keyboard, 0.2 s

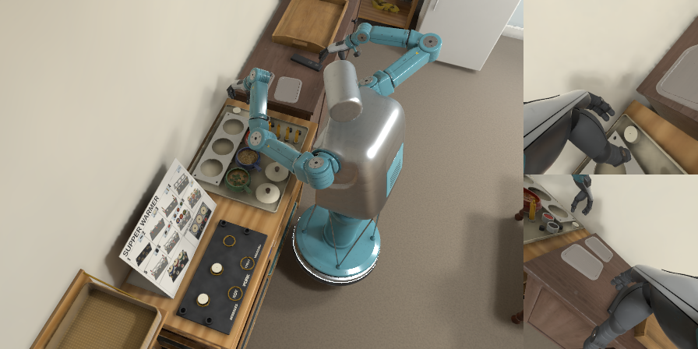R 377 1403 1604, 0 100 -1, -94 1 35, 96, tips 15 -12 123, 21 106 124, 4 106 125. L -56 1468 1428, 0 100 0, 87 0 -50, 64, tips 15 -7 125, 24 -86 125, 7 -86 126. Base. Camera 1579, 2 82 57, 100 -3 0

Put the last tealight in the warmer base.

L> a13 f28 w5
